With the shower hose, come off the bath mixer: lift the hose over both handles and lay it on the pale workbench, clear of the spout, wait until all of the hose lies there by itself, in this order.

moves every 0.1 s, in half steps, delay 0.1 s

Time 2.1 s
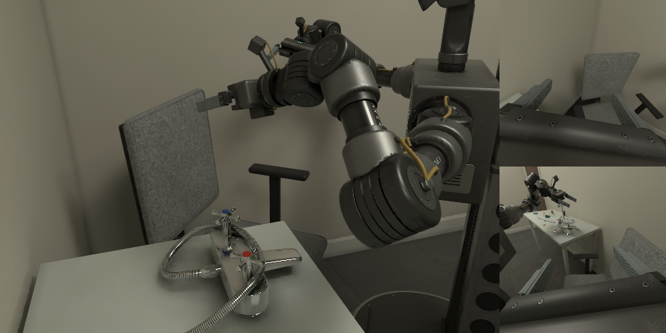C524 R524561595456523413411476539110e598586665 L479558470430534563569512571110e542568375

R498500499 L501500498 B506500445
B505500453
B504500462
R501498496 L501500496 B503500471
R499500497 B502500482
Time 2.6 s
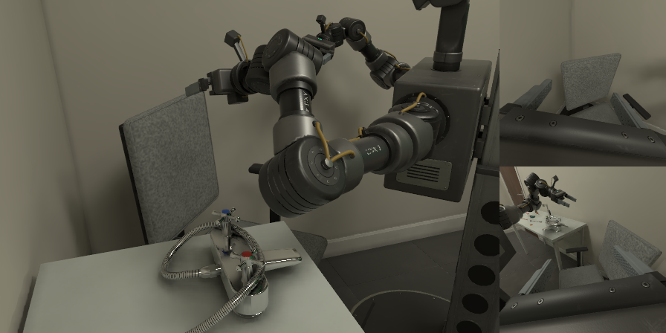C524 R536561612442523422419476553110e625586670 L472558496441534573580512559110e515568395

B501500492
R499500497 L501500496
hold
hold
hold
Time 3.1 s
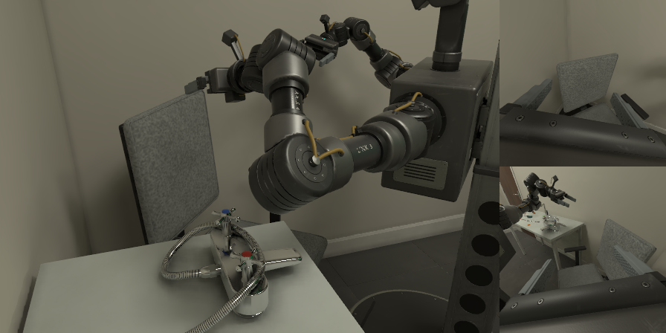C524 R539561615439523424421476556110e630586670 L471559501444534575582512556110e511568398

hold
L507504479498500499500
L515510454495500496500
L523516423491500495500
L529522406489500494500
L533524395489500494500
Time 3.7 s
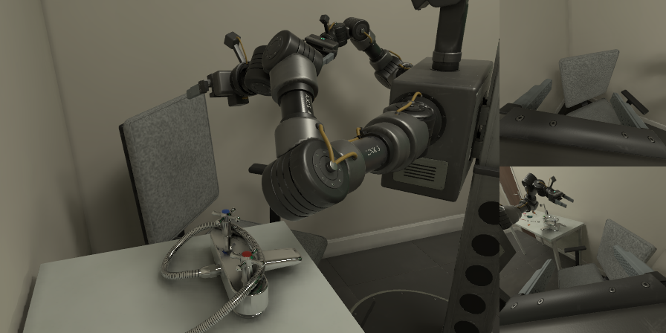C524 R539561615440523424421476556110e630586670 L473560495444537574582512556110e518569392

L534526393488500492500
L534524393488500492500
L534524393488500492500e601514458
L534524393487500494500e596516465
L532526391487500494500e594514472
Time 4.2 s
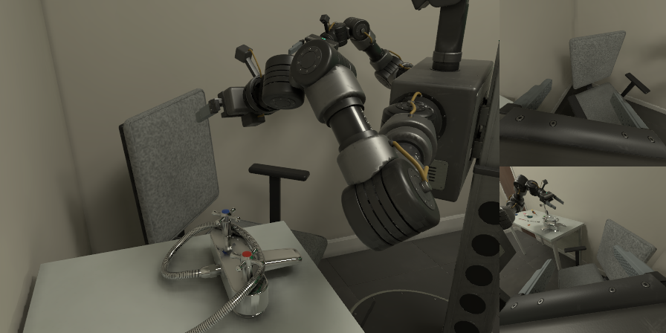C524 R539561615440523424421476556110e630586670 L482566467446548570583513555110e545571377

L532526392488498492500e592504478
L534526393488498492500e600488485
L534524393488500492500e599478489
L534524393487500494500e601466496
L534524391487500494500e596456503
